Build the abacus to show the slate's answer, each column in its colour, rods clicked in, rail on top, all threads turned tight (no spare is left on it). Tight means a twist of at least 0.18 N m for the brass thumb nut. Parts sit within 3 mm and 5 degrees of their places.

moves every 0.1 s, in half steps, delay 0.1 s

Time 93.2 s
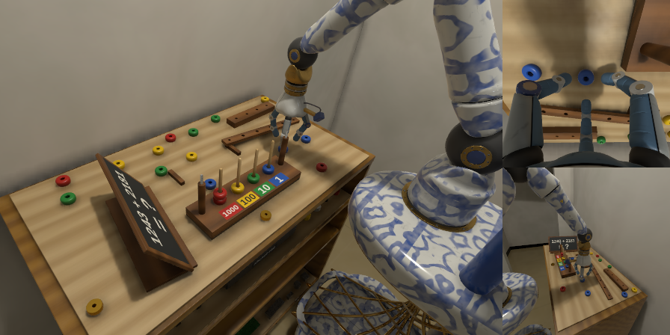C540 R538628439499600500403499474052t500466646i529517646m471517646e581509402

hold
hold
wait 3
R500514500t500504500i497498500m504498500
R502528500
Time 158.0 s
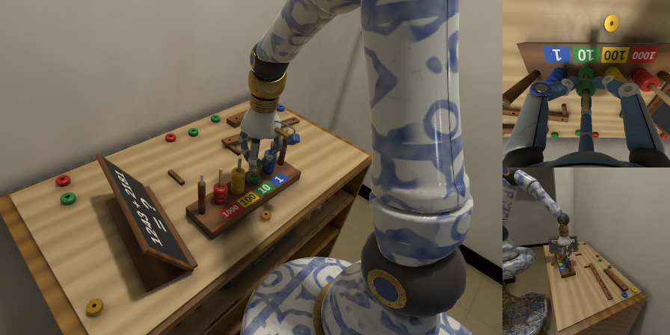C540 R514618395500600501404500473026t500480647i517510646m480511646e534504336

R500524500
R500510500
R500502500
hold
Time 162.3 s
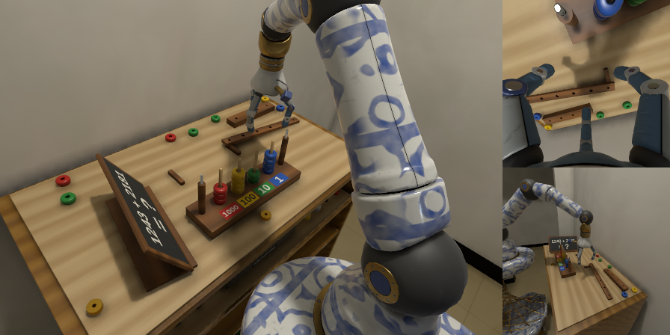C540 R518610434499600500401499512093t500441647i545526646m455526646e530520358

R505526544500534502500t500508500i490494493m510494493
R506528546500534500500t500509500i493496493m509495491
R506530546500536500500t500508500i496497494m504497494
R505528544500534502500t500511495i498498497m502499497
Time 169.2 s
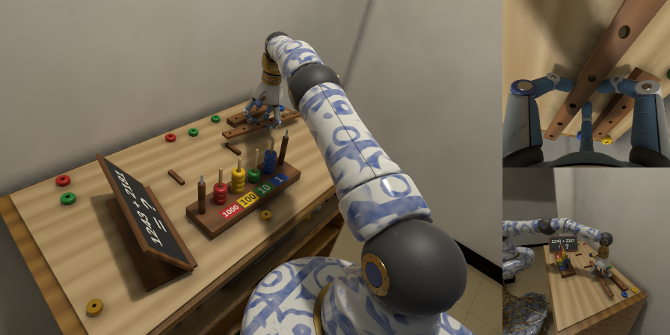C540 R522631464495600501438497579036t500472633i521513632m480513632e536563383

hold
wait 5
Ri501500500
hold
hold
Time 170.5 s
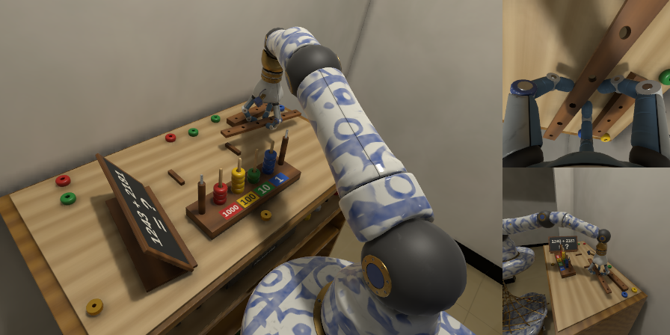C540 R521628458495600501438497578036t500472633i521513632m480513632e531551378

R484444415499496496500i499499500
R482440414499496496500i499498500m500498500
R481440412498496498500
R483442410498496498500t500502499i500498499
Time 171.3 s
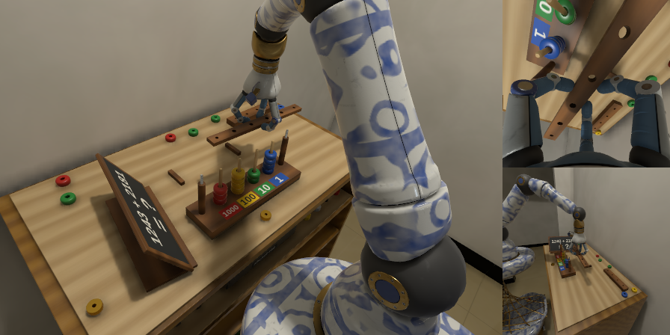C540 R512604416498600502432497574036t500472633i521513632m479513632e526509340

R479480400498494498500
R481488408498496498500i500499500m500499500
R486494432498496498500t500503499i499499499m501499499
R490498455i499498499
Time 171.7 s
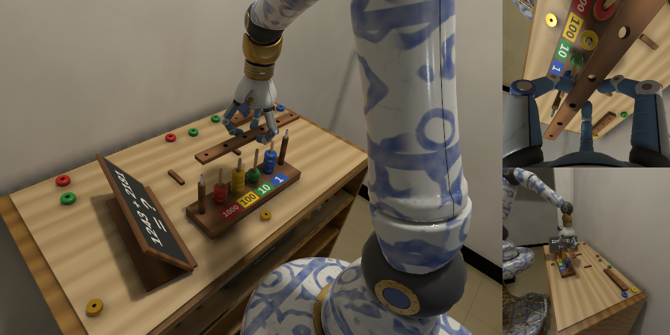C540 R508601395499600501430498571036t500472633i521513632m479513632e532501326

R495500478t500504499i498498499m502498499
R499500494500500498500
hold
Rt500503499
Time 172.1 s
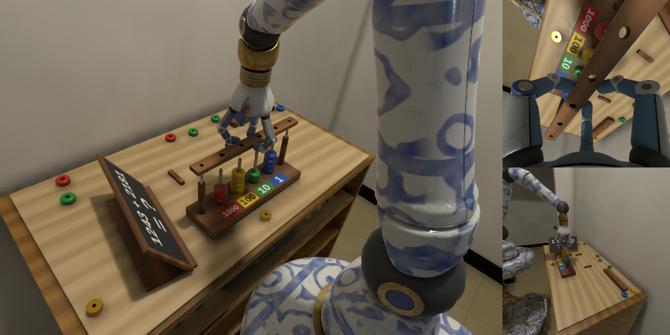C540 R508601391499600501429499570035t500473633i521513632m480513631e533501324

Rt500502499i500498500m501499500
Ri500499500m500499500
hold
Ri500499500
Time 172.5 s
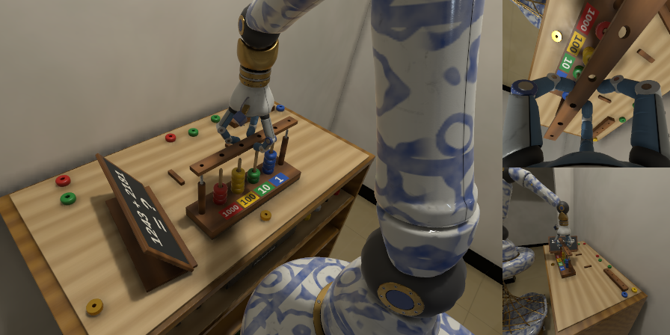C540 R508601391500600501429499570035t500472633i521513632m480513632e533501324

Rt500501500
Rm499499500
R500500500
R500508500498500500500
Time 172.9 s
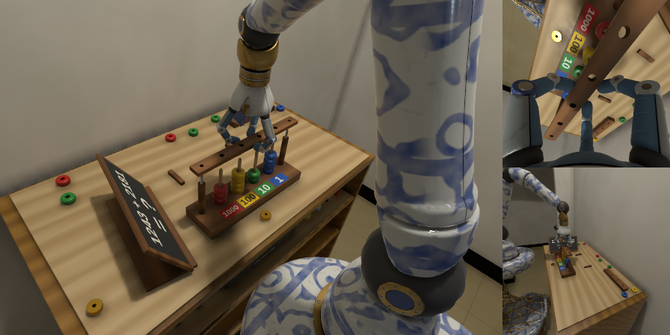C540 R508601391500600501429499570036t500472633i521514632m479513632e533501324

R498516500498500498500i501499500
R498516500498500498500
R500512500
R502510500
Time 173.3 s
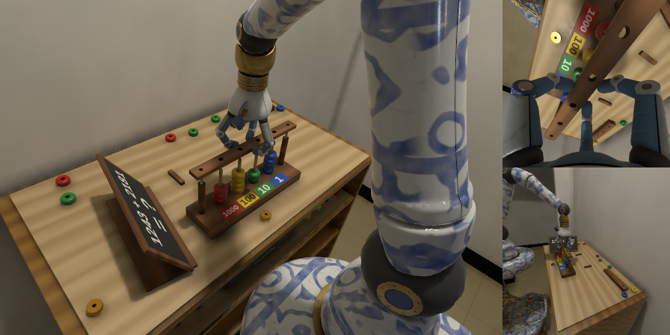C540 R507604391500600499429501570036t500472634i522513632m479513632e531502326

R500512500
R500516500
R502518500
R500516500t500502499
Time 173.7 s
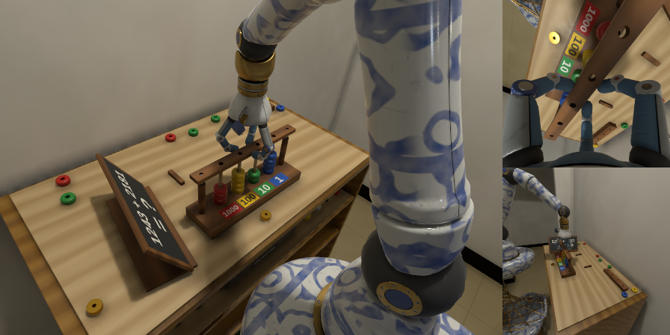C540 R508608391500600499429501570036t500472634i522513632m479513632e530503327

R500516498
R500514498
R500510500
Ri500499500
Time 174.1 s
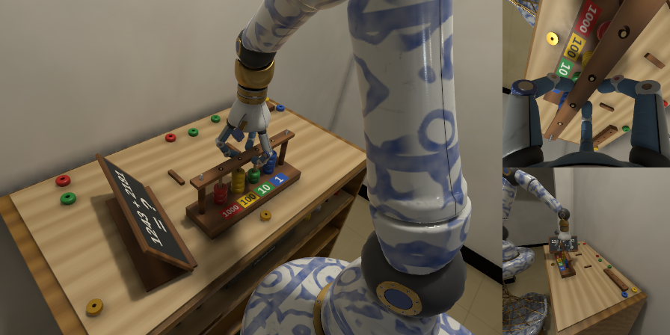C540 R507611391500600499429501570036t500472633i522513632m479513632e528503328

hold
hold
R500500500
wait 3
Rt500501499
Rt500501500i499500500m501500500
Rt500499500i501501500m499501500
Rt500498500i502501500m498501500
Rt500497500i503501500m497501500
Rt500497500i503501500m497501500
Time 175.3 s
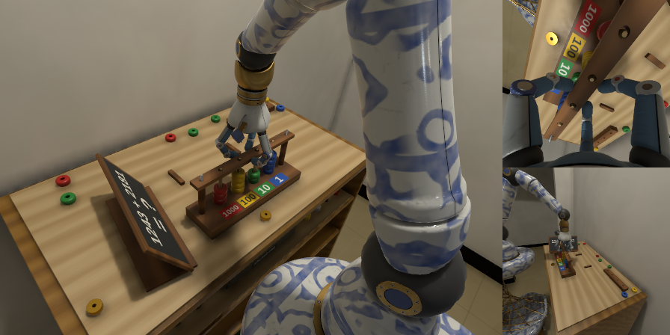C540 R507611391500600499429501570039t500470633i522514633m478514632e528503328

Rt500494503i508504505m492504505
hold
hold
Rt500499501
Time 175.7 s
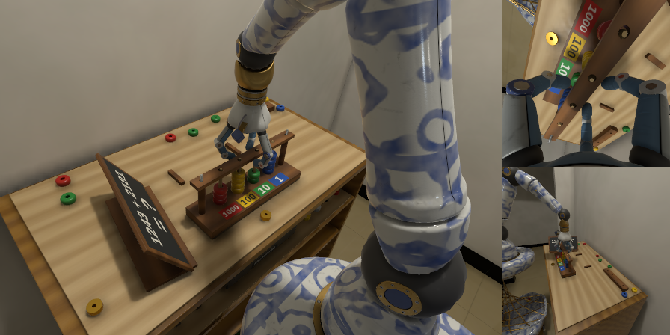C540 R507611391500600499429501570054t500465636i530518637m471518636e528503328

Ri501500500m499500501
hold
R500498500
R500496500
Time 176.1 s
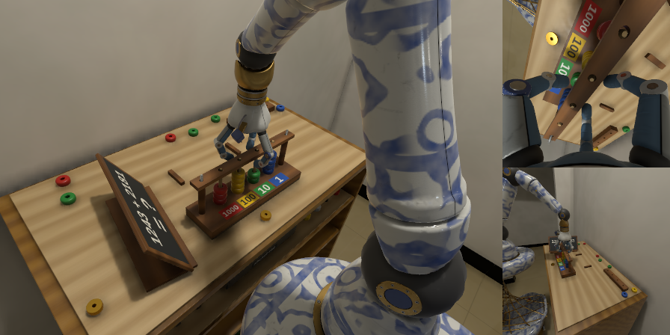C540 R507611391500600499429501570056t500464637i531518637m469518638e528503328

R500482500
R500462500
R500454500
R500458500
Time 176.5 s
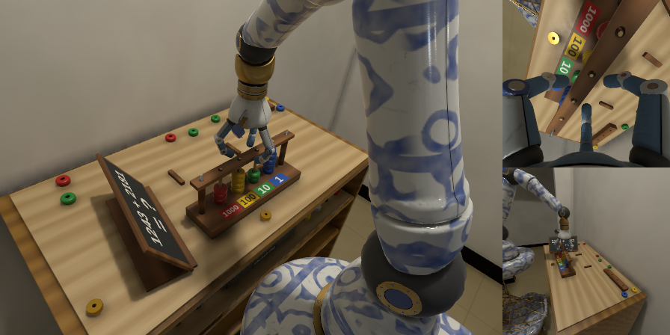C540 R507607391500600500429500570056t500464637i531518637m469518638e530502327

R500472500
R500488500
hold
R500500502
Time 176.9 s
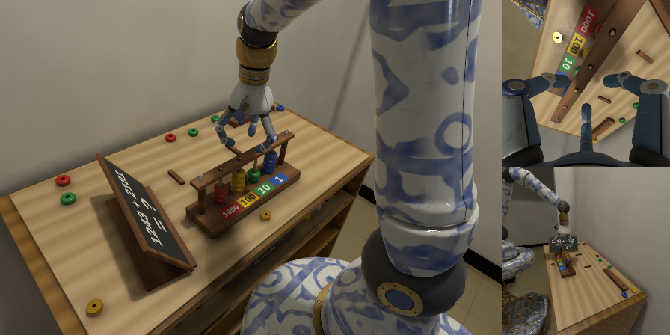C540 R507601391500600500429500570056t500464637i531518637m469518638e533501325

hold
R500500500t500498502i502501501m498501501
Rt500487508i511506507m489506507
Rt500471511i525514511m475514511
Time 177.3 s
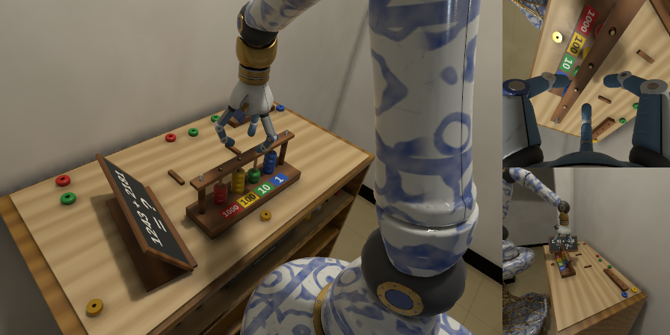C540 R507601391500600499429501570059t500463638i532519638m468519638e532501325

Rt500462507i532518508m468518508
Ri527516502m473515502
Rt500485499i516509498m484509498
Rt500493498
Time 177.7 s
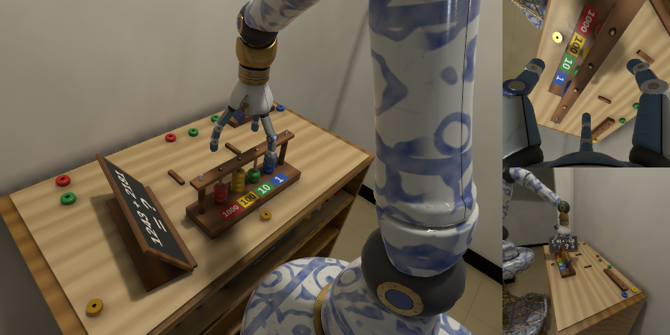C540 R507601391500600499429501570141t500422647i568539647m432539648e532501325

Rt500496499
hold
hold
R483492479500490500500t500511500i495497500m505497500
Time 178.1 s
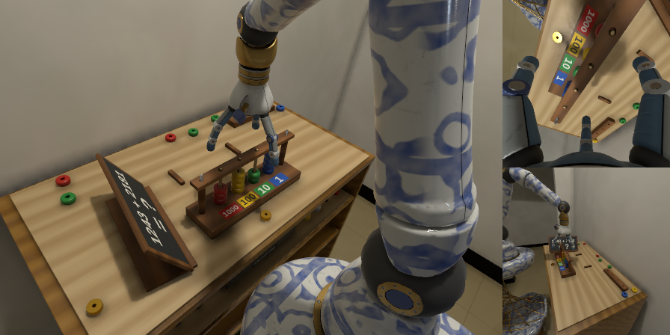C540 R507601391500600499429501570142t500418646i570540646m430541647e532501325

R467484458500478500500t500513500i490494500m509494500
R455478442500468500500t500511500i490494500m510494500
R449476435500464500500t500507500i490494500m509495500
R444476430500460500500t500506500i490494500m509495500
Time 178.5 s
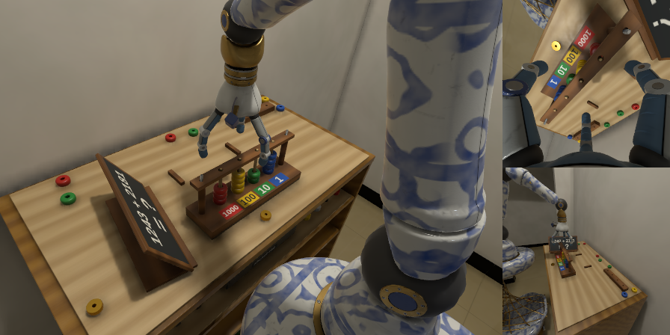C540 R500597382500600500417500556122t500431647i560534647m440534647e535499320

R439476425498458500500t500505500i490494500m509495500
R436476421498456502500t500505500i490494500m509495500
R436476419498456502500t500506500i490494500m509495500
R438480419498456500500t500508500i490494500m510495500
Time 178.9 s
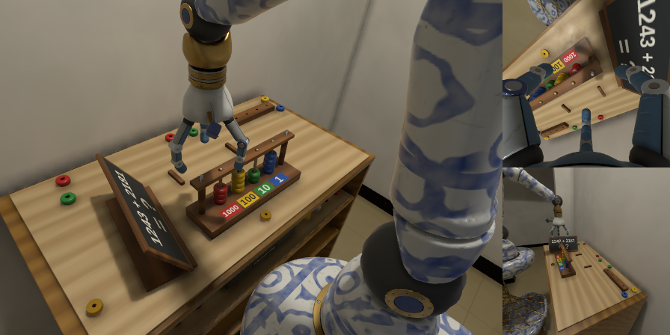C540 R485591362500600500403500523097t500439647i546526647m452528647e539497313

R436484419498454500500t500508500i490494500m510495500
R436488419498454500500t500508500i489494500m510494500
R436492418498456500500t500508500i489494500m510494500
R436500418498454502500t500508500i491495500m511494500
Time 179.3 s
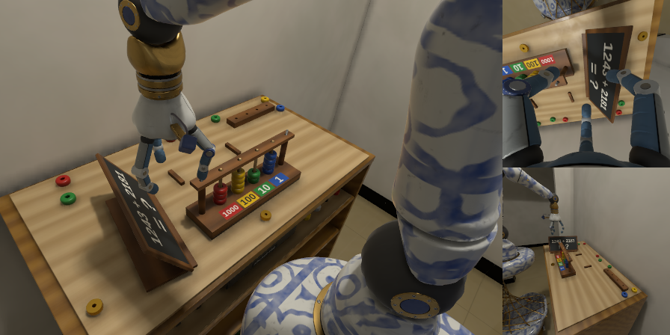C540 R473589347500600500400500492074t500449647i535520647m462522647e538497310

R438506419498454502500t500511500i495497500m505497500
R438514421500456502500t500512500i497498500m505497500e462508484
R439524423500458500500t500512500
R442536426498460500500t500503499i495497498m507496498
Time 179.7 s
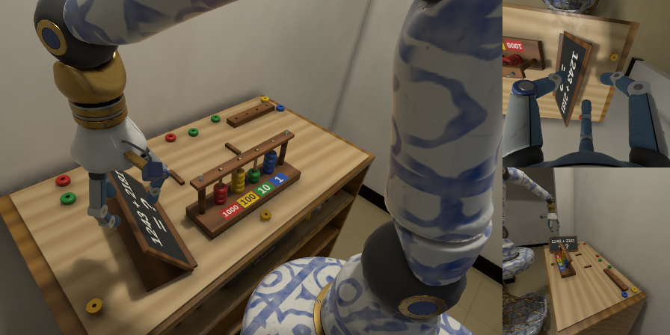C540 R459591329500600501409500459054t500462647i528516647m470517647e531498308

R450550437498464502500t500502500i499500500m501499500
R463564453498474502500t500503500
R474578465500482502500i502501501
R483584477500486502500
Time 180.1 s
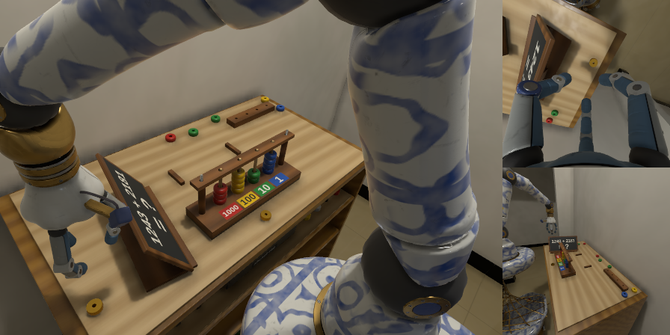C540 R448605316500600501422500437047t500468647i527516647m473516647e517504305

R490584484500490500500
R496578493
R497570496498498502500
R500552498
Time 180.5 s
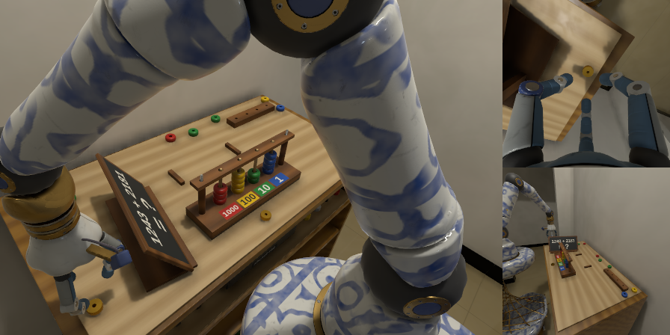C540 R446621314500600501425501434047t500468647i527516647m472516647e510508306

R502536500
R502518500
hold
hold
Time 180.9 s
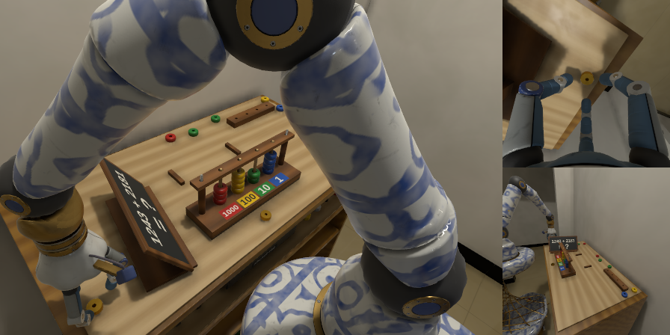C540 R446627313499600500425499433047t500468647i527516647m472516647e506511306

hold
R500500502
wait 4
R498518498t500505500i495497500m505497500
R497536496
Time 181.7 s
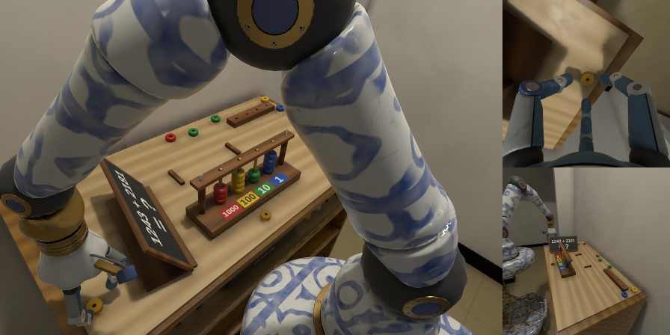C540 R446628313499600500425499433047t500469647i527515647m472516647e506511306

R498538498t500505500i495497500m505497500
R500528500t500505500i495497500m505497500
R500518500t500505500i495497500m505497500
R500508500t500505500i495497500m505497500
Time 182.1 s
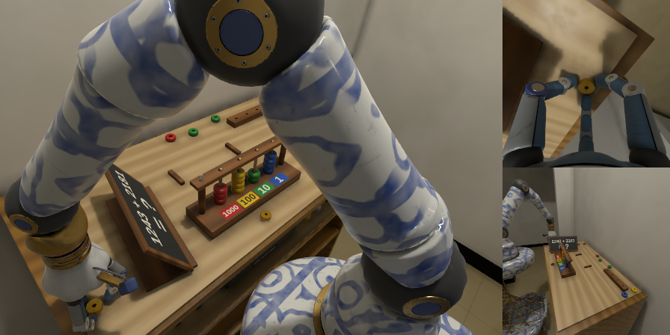C540 R445636313499600500425499433031t500477647i520511647m480512647e501515307

R500502500t500505500i495497500m505497500
Rt500505500i495497500m506497500
Rt500503500i499500500m503498500
Rt500505497i493496496m507496496
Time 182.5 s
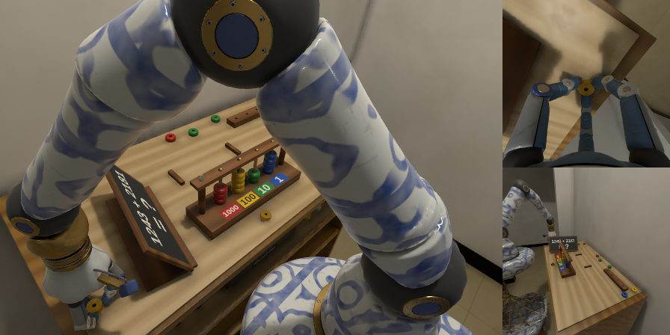C540 R445636313499600500425499433023t500480647i517510648m483510648e501515307

Rt500510495i487492492m513492492
Rt500513493i482490489m517490489
Ri483491491
Rm515491491
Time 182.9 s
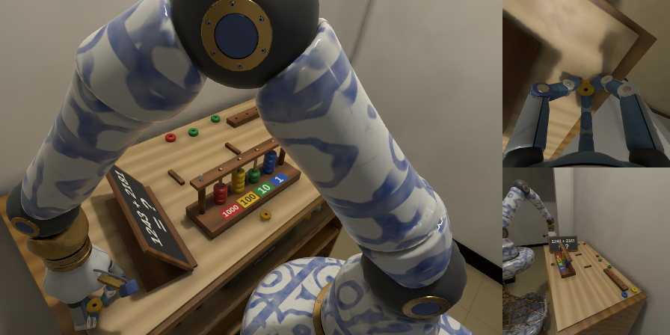C540 R445636313499600500425499433020t500482646i516508646m485509646e501515307

hold
Ri483492491
R500494500
R500468502
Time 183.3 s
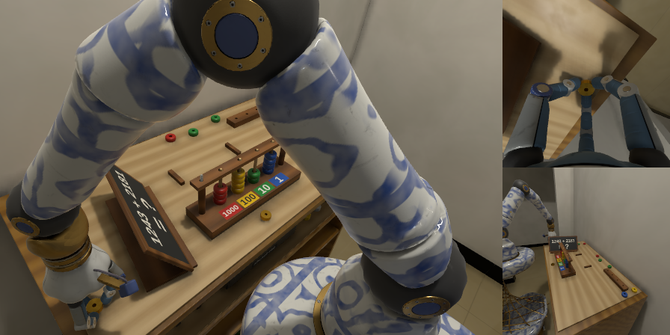C540 R445636313499600500425499433020t500482646i516508646m485509646e501515307

R503438504500498500500
R508412511500492500500
R514396519500484500500
R523390532500472498500e566460504
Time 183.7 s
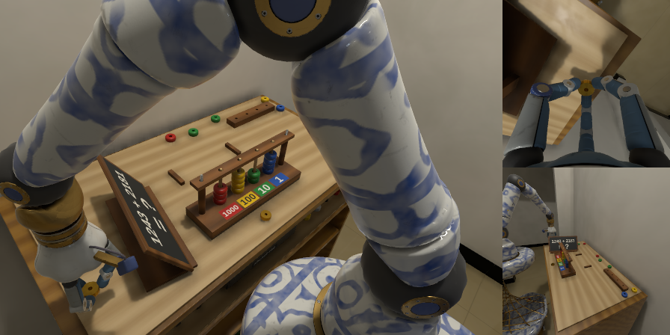C540 R447621315499600500428499430020t500482646i516509646m485509646e508509307

R532394544500462498500
R544406562500448498500
R558420580500436500500
R569444594500424500500
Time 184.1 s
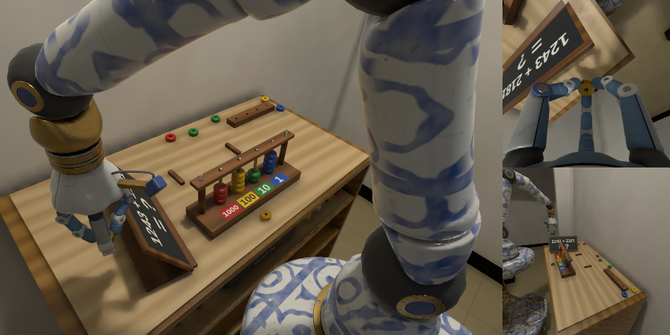C540 R455599326499600500455499411020t500482646i516509646m485509646e523501309

R577466604502414498500
R580486610502410498500
R580500610500410500500
R574508599500418500500
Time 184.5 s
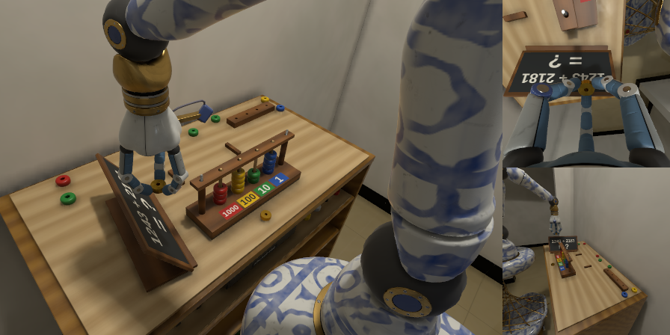C540 R474593351499600500525500403020t500482646i516509646m485509646e537497314

R563512585502430500500
R545512560502450500500
R528508537502470500500
R514504518502484500500
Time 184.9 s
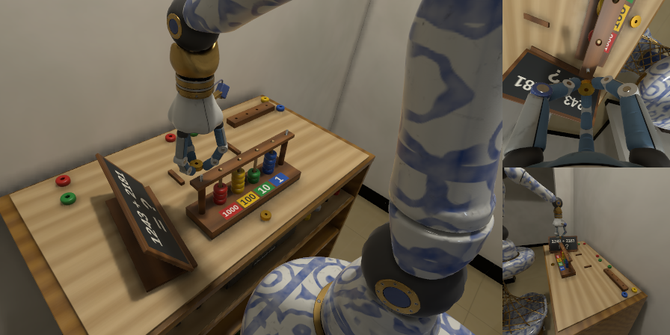C540 R485596365499600500560501420020t500482646i516509646m485509646e539497317

hold
hold
hold
Rm515489492
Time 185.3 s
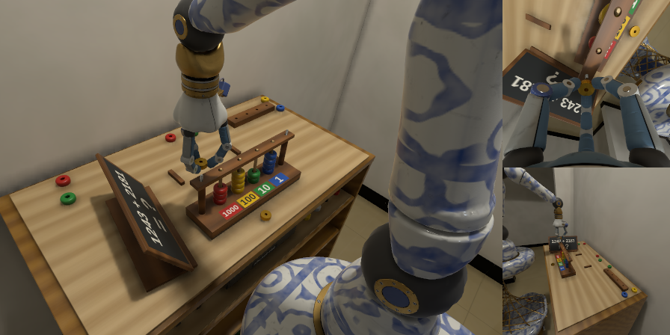C540 R485596366499600500562501422020t500482646i516509646m485509646e539497317

hold
hold
R500512500502500498500
R502522500504500497500
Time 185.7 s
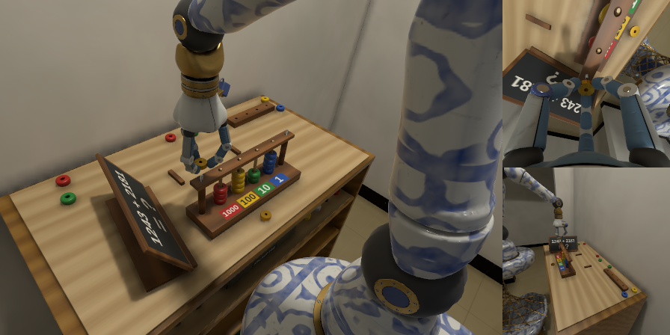C540 R485596366499600501562501422020t500482646i515509646m484509647e539497317

R500522500
R500516500
R500512500
R502510500
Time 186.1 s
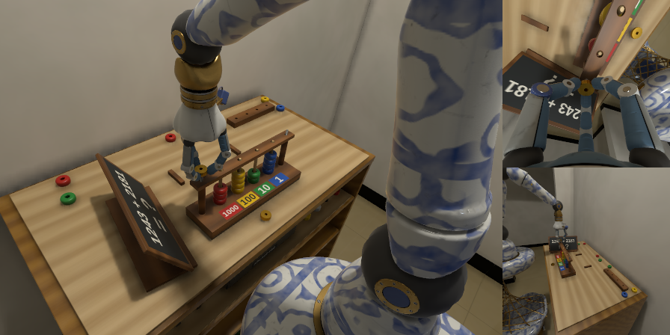C540 R485601366501600502562501422020t500482646i515509646m484509647e537498319

R502508500m516490491
R500508500
R500510500
R500508500
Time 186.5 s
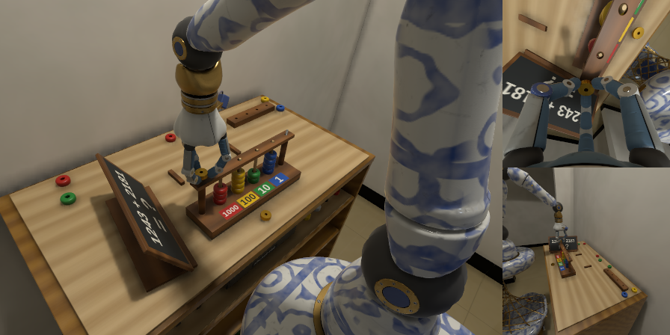C540 R485603366501600502562501422020t500482646i515509646m484509647e536498319

R500504500
hold
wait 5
R500502500500522500500
R500500500500550500500
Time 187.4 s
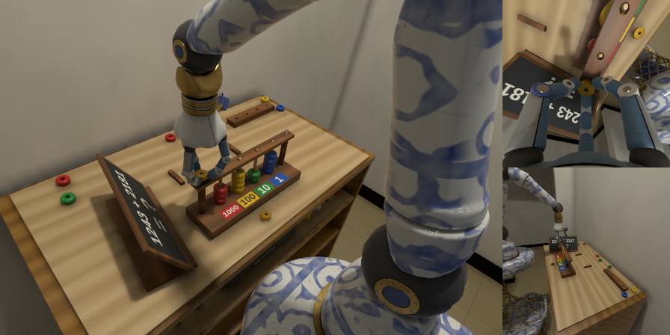C540 R485604366500600502562501422020t500482646i516509646m485509647e536498319

R498500500500578500500
R498502500500600500500e488502492
R498500500500608500500
R500500500500610500500
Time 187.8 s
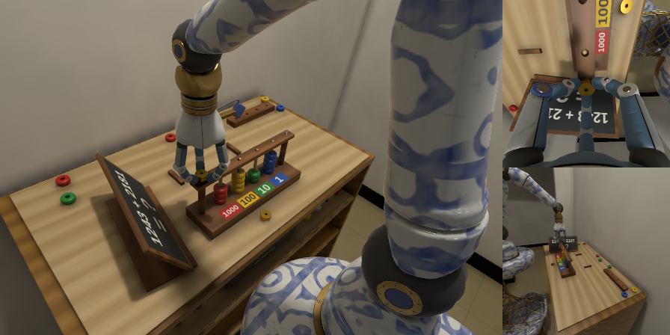C540 R485604366501600501512501401020t500482646i516508646m485509646e534499319

R500502500500610500500
R500500500500610500500
R500500502500610500500
R500502502502610500500
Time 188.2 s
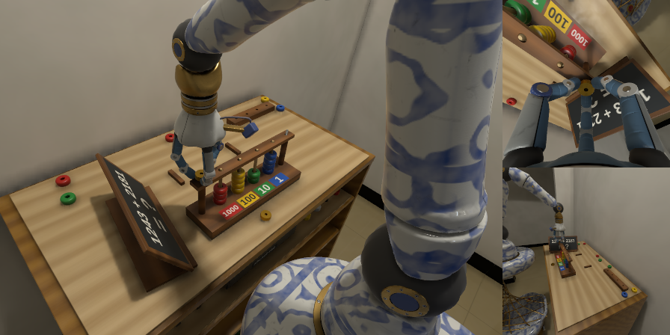C540 R485604366500600500427500432020t500482646i516508646m485509646e533499317

R500500502502608500500
R500500500500610502500
R500500502500610502500
R500500502500610502500
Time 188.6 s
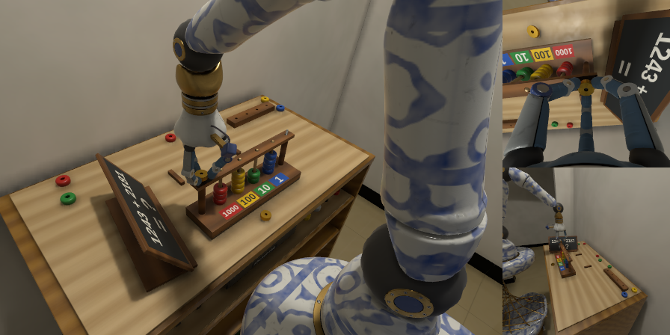C540 R485604366500600500400500497020t500482646i516508646m485509646e532499316

R500500502500610500500
R500500502500610500500
R500500500500610502500
R500500500502610502500e491500486
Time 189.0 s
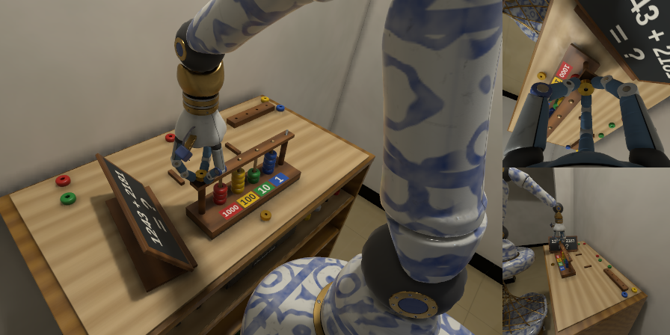C540 R485604366499600500431499572020t500481646i516508646m485509646e531499315

R500500500502610500500
R500500500500610502500
R500500502500610502500
R500500500500610502500
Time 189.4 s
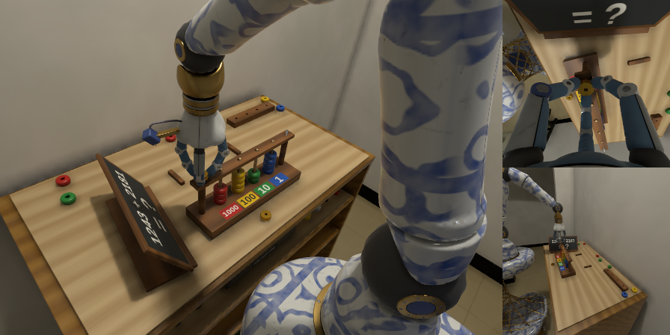C540 R485604366499600501507499600020t500481646i516508646m485509646e530499312

R500500500502610502500
R500498500502610502500
R500498500500610502500
R500498502500610502500
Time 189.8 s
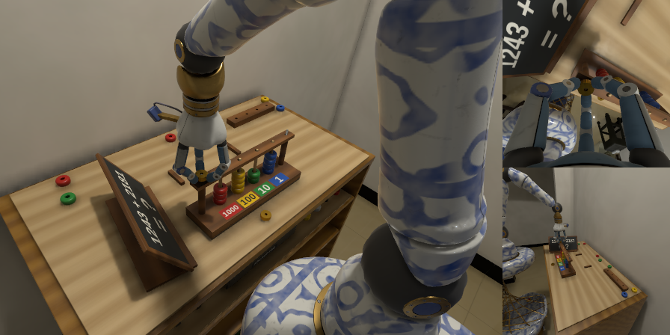C540 R485604366499600502579499562020t500481646i516508646m485509646e528499310

R498498502502610502500
R498498500502608502500
R498498500500598502500e475508481
R498498502500584502500
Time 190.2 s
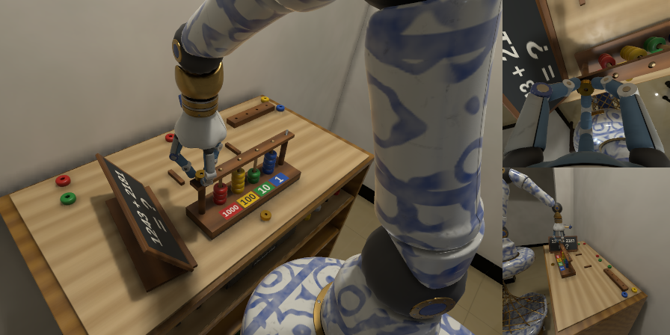C540 R485604366500600503599501484020t500482646i515508646m485509647e525500307

R500498502500548500500t501512495i484493492m515489491
R500498502500516500500
hold
hold
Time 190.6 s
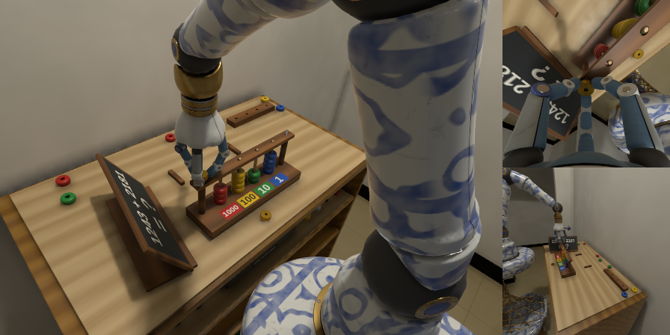C540 R485604366500600502585501447020t500482646i515509646m484509647e521501305

R500498502500492500500t500509496i488494494m512491493
R500498502500476500500t500503499i496498498m504497498
R500498500500440498500t500499500i501500500m500501500
R500500500500406498500t500499500m500501500
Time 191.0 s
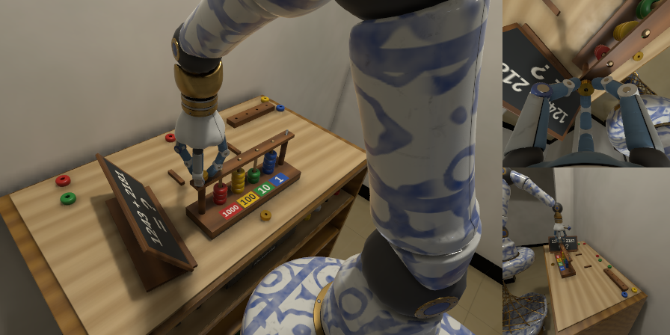C540 R485604366500600502589501454021t500482646i515510646m483509647e522501305

R500500500500390498500t500498500i502500500m499501500
R500500500497388496500t500498500i502500500m499501500
R500500500497388496500t500497500i503501500m498502500
R500500500498388498500t500499500
